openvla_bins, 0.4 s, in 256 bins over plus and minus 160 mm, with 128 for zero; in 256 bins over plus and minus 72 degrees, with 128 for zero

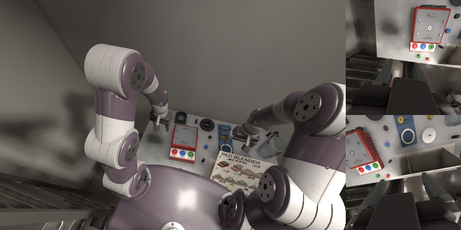R 320 145 659, -1 59 81, 96 23 -15, 94. L -58 64 703, -1 59 81, 95 25 -18, 54. Base. Camera 961, 0 -59 -81

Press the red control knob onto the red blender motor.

159 141 137 128 128 128 255 182 184 164 128 130 130 146 128 128 128
